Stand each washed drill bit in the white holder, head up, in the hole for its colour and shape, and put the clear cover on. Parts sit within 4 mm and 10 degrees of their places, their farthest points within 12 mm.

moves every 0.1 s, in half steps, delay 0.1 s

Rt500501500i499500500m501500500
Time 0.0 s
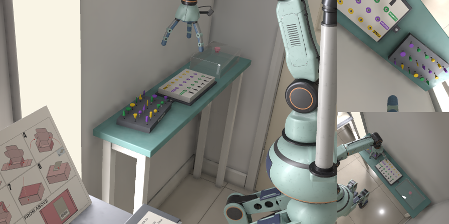C529 R529655668500600500477500403142t500418647i571541647m429541647e599579618

R500500500500510500500t500512500i490494500m510494500
R500500500500528500500
R500500500500550500500t500511499i491495499m509495499
R500500500500568500500t500507499i491495499m509495499
R500500500500582500500t500506500i490495500m510495500
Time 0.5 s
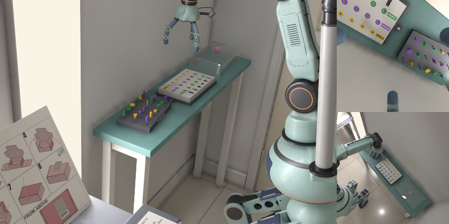C529 R529655667500600500450501413122t500431647i560535647m440535647e599579618

R500500500500590500500t500505500i490494500m510494500
R500500500500592500500t500506500i489494500m511494500
R500500500500592500500t500507500i490494500m510494500
R500500500500588500500t500508500i490494500m510494500
R500500500500578500500t500508500i490494500m510494500
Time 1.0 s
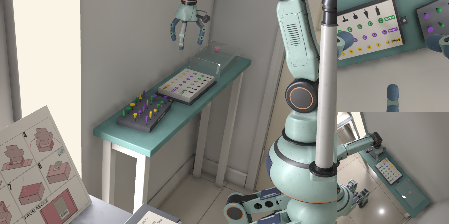C529 R529655667500600501402501480092t500441646i545526647m455526647e599579618

R500500500500562500500t500508500i490494500m510494500
R500500500500542500500t500509500i490494500m510494500
R500500500500524500500t500509500i490494500m510494500
Rt500512500i490494500m510494500
Rt500512500i489494500m511494500
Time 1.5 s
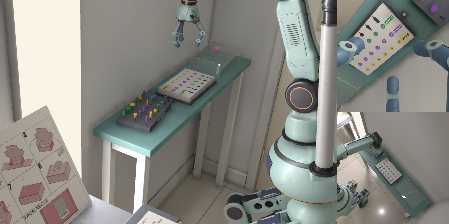C529 R529655667501600501403500523062t500454647i531518647m469518647e599579618

Rt500512500i489494500m511494500
Rt500512500i491495500m509495500
Rt500512500i495497500m505497500
Rt500512500i497498500m503498500 B500498497
Rt500502499i496497498m505497498 B501493488
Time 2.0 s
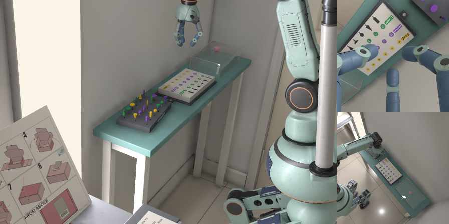C529 R529655668501600501403500523030t500473647i518511647m482511647e599579618

Rt500508497i487492494m513492494 B503485476
Rt500503499i496498498m504498498 B504477465
Rt500510497i491495496m509495496 B505472457
Rt500500502i507504503m493504503 B505469453
Rt500501500i501500500m499500500 B505469452
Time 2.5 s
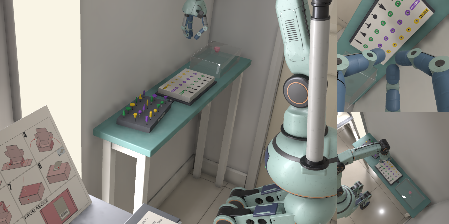C529 R538655690501600501406500535010t500482644i510505643m491505643e602579630

Rt500497502i508505503m492505503 B504471455
Ri505503502m495503502 B504476462
B503482472
B502490483
hold
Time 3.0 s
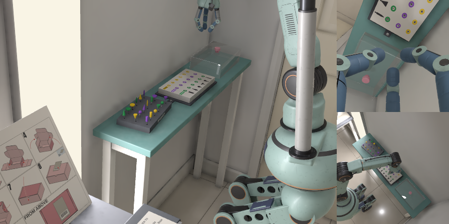C529 R553655715501600500412500548023t500480646i517510646m483510646e607579647

hold
hold
hold
hold
R492504485t500504500i496498500m504498500
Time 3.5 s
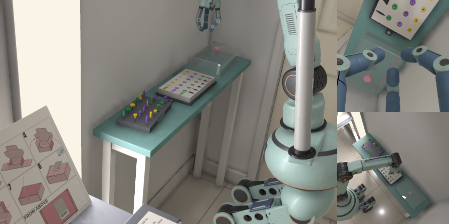C529 R553655715501600500412500548024t500480646i517510646m483510646e608579648

R483508468500498500500
R474514448500496500500t500504500i496498500m504498500
R465518435t500501500i498499499m502498499
R458520423500498500500t500508497i490494495m510494495
R454522415499496502500t500502499i496498498m504498498
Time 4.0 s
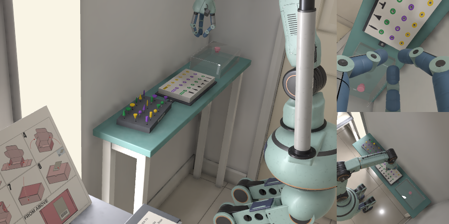C529 R546658702501600501411500546015t500484646i513508646m487508646e608578645

R453524413499496502500t500508497i490494495m510494495
R453524413t500496502i505502503m496503503
R454524415498498499500t500502500i498499500m502499500
R452524415498496501500t500496502i505503503m495503503
R454524415498496501500i503502502m496502502
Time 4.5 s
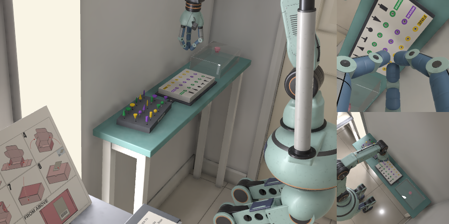C529 R533665678501600501410500544005t500488645i509505645m492505645e608578640

R454522415
R453522413498498501500t500499501
R452522415499496502500
R452524415499496502500
R455524413
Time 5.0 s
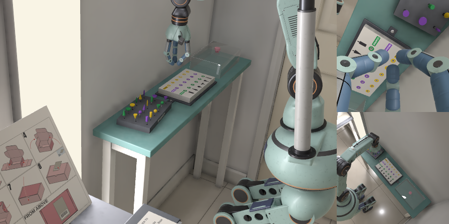C529 R520671654500600501409499541012t500486647i512507647m488507647e601580638

R454524415498496499500
R452524415
R457522420
R463518428499496502500
R470514445
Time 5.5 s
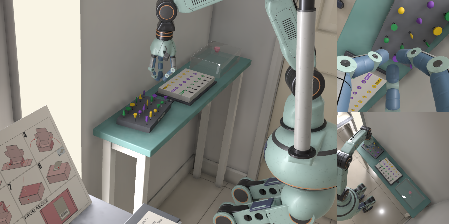C529 R507678631500600501408500539012t500486647i512507647m488507647e590584633

R479510465498498501500
R491506483
R497502495
hold
hold
R496510505500498500500
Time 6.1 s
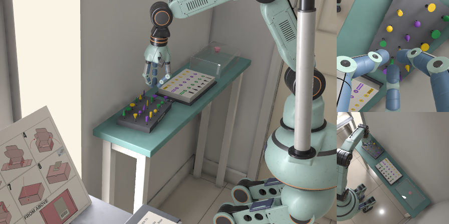C529 R503680624500600500407500537012t500486647i512507647m488507647e585587631

R494520513
R487536521
R483546528500498500500
R482554532
R482554532
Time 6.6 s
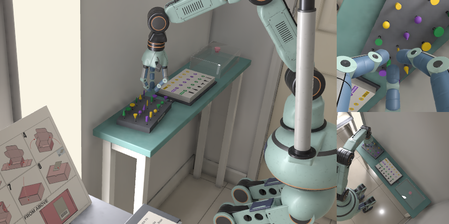C529 R501687628500600500407500536012t500486647i512507647m488507647e581590632

R486542525
R490530518502498501500
R495516509
hold
R500500500
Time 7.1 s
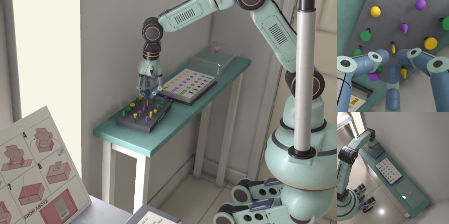C529 R498697634500600501406500534012t500486647i512507647m488507647e575595634

hold
R500502500
R501512498
R501524498
R499528498
R498524499
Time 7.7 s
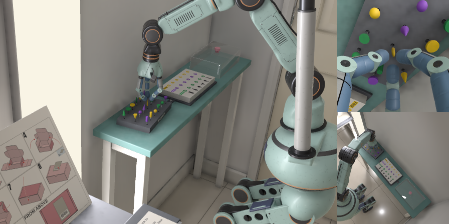C529 R498700634500600501406500534012t500486647i512507647m488507647e574595634

R500518500
R500510500
R500504500
hold
Rt500505500i496498500m504498500
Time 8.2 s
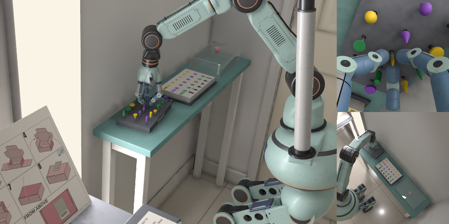C529 R498704634500600501406500534012t500486647i512507647m488507647e573597634

hold
Rt500506500i495498500m505497500
Rt500506500i495497500m505497500
R500498500t500505500i495497500m505497500
R500488500t500502499i497498498m503498498
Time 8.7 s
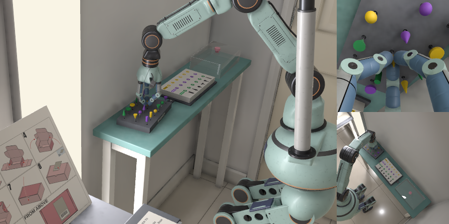C529 R498704634500600501406500534002t500492648i508505648m492505648e573597634

R500474500t500504496i494496495m506496495
R502452501
R504436507m506497496
R515438534500502500500i495497497
R529452563500504500500
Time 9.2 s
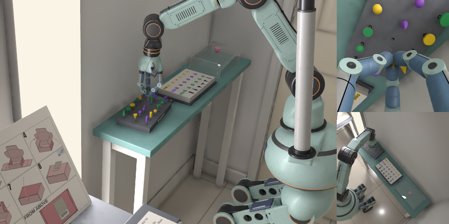C529 R498694635500600501406499534001t500492646i507504646m492504646e577593634

R538474582498504499500
R542492592500504500500
R543500594500504500500
R542500592500504500500
R541500594502504499500
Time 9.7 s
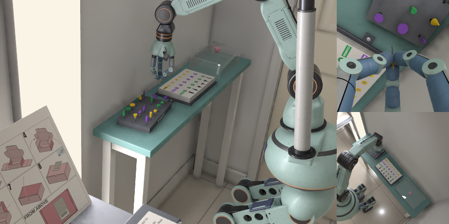C529 R509687659499600500408499538001t500492646i507504646m492504646e586588641

R541500594502504499500
R543500594500504500500
R542500592500504500500
R541500594
R542500592502504499500
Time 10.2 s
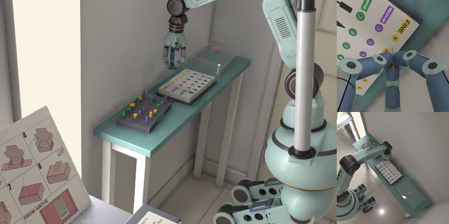C529 R521687685499600499409500542001t500492646i507504646m492504646e591587648

R542500592
R543500594502504501500
R543500594500504500500
R542504590501504498500
R535518579
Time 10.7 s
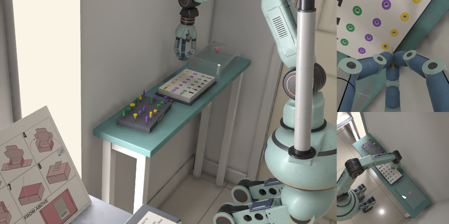C529 R532687708499600500410500545001t500492646i507504646m492504646e593589657

R526532560502502501500
R513536533502502501500
R505532512
R500518500
hold
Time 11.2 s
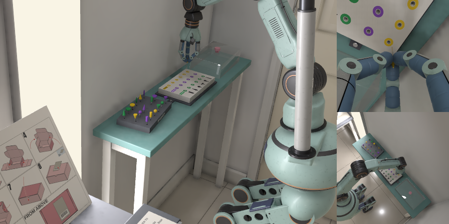C529 R538695722500600500411500546001t500492646i507504646m492504646e591593664

hold
hold
R506506500
R510512501
R508512500
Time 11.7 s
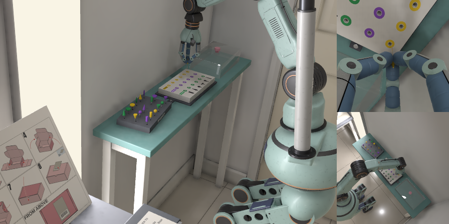C529 R538696722500600500411499546001t500492646i507504646m492504646e591593664

R502514501
R500516500
R500518500
R500518500
R500516500t500503499i496498498m504498498
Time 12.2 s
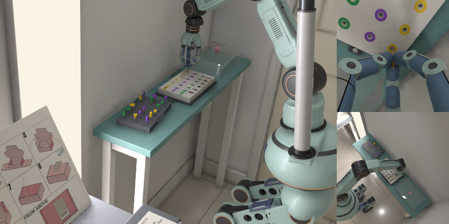C529 R539701722500600500411499546001t500492646i507504646m492504646e591594665

R501510498t500501499i499499499m501499499
Rt500499500i501501500m499501500
R500500500t500497500i503502500m497502500
Rt500497500
hold
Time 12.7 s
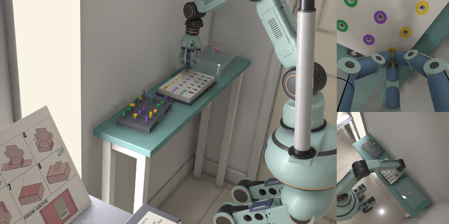C529 R539702722500600500411499546005t500490646i509505646m490505646e590595666

Rt500498500i502501500
Rm499501500
R500498500
R500488500
R499474498t500495500i505503500m495503500
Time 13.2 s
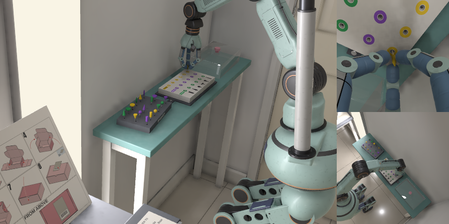C529 R539702722500600500411499546010t500487646i511507646m489506646e590595666

R496458486
R488450471t500495500
R473466442
R461488415
R458500404498498499500
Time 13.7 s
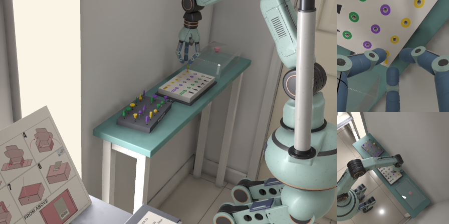C529 R536693715499600501411499546020t500482646i516509646m484509646e592591660

R458504404498496499500
R458504404
R458504404500498500500
R457504406500496500500
R458506404
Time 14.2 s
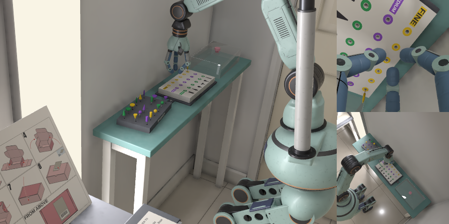C529 R523693685500600501410500544021t500481646i516509646m484509646e590588650

R457506406498496501500
R458504404
R457504406498496499500
R457504406
R458504404499498502500
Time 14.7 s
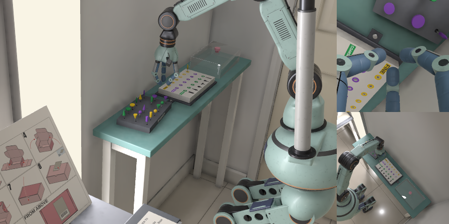C529 R511695659500600501409500541021t500481646i516509646m484509646e586589643

R458504404499496502500
R457504406
R457504406498496499500
R458506404
R457504406499496502500
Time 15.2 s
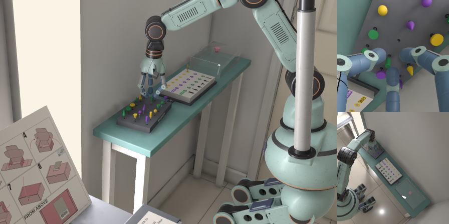C529 R499696632500600501407500538021t500481646i516509646m484509646e578593634

R460504411
R462504416498498501500
R471504435498496499500
R480502454
R490500476
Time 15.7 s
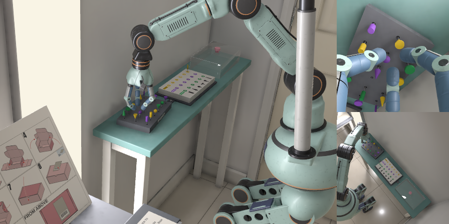C529 R489697611500600501406500535021t500481646i516509646m484509646e569600625

hold
R500500500
hold
R498502499
R498512501
R495522503
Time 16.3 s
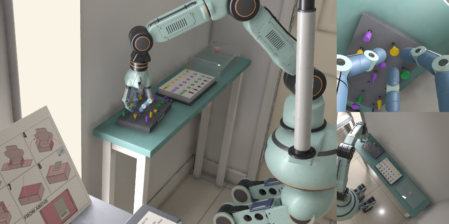C529 R488697609500600500406500535021t500481646i516509646m484509646e568601623

R498526501
R500526500
R500518500
R500510500
R500504500
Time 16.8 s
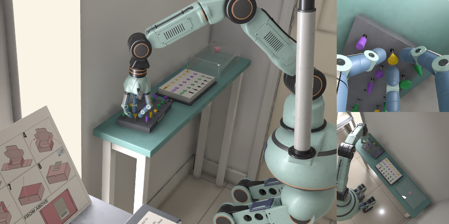C529 R488703609500600500406500535021t500481646i516509646m484509646e566603623

hold
Rt500504500i496498500m504498500
hold
Rt500504500
Rt500504500i496498500m504498500
Rt500504500i496498500m504498500
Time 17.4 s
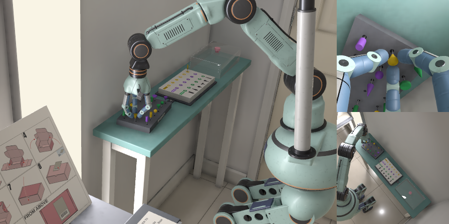C529 R488703609500600500406500535014t500485646i513508646m487508646e566604623

Rt500502500i496497500m504498500
Rt500502499i497498498m504498498
Rt500504497i495497496m505497496
R500500500
R500488500
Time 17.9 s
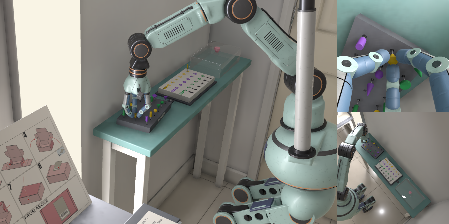C529 R488703609500600500406500535010t500487647i512507647m489507647e566604623

R500470500t500503499m504497498
R501446502
R505428510
R520436539
R533456572500502500500
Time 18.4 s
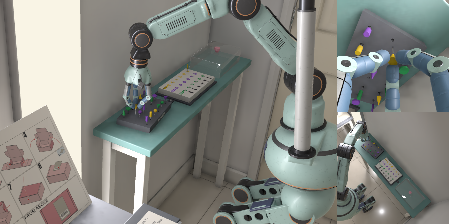C529 R488693610500600500406500535010t500487646i511507646m489506646e569600624

R540478591500504500500
R542492596500504500500
R544500599
R544500599501504498500
R544500599
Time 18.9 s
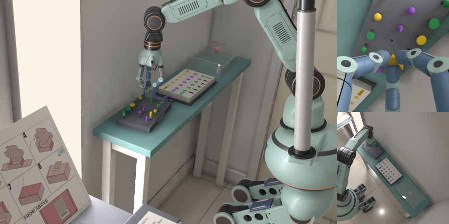C529 R498686631499600500407499537009t500487646i511507646m489506646e580591634

R544500599502504501500
R544500597502504501500
R544500597
R544500599501504498500i497498499
R544500599
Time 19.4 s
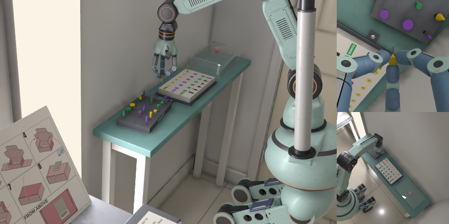C529 R512686661499600500408499540009t500487646i511507646m489506646e589587642

R542500596502504501500
R542500596m503498499
R544500599502504499500t500502499i497498499m503499499
R544500599t500503498m504498498
R544500599501502498500t500502499m503498498
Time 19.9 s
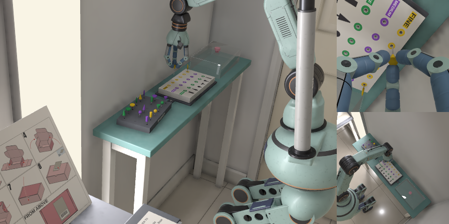C529 R524686688499600500410499544010t500487646i511507646m489506646e593586649

R542504596500504500500t500503499i497498498m504498498
R538518584502504501500i496498498
R530530567
R518536537m504497498
R505534512t500503498
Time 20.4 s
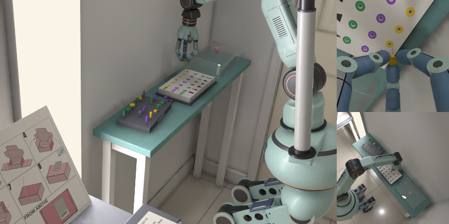C529 R535690712499600500411499546010t500487646i511507646m489507646e593590659

R500520500
hold
R500500500500502500500
hold
R500502500
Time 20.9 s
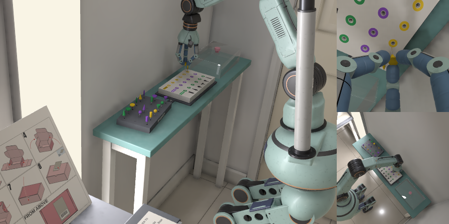C529 R535695714499600500411499546010t500487646i511507646m489506646e592591660

R498510499
R496520499
R496522499
R498522501
R499520502
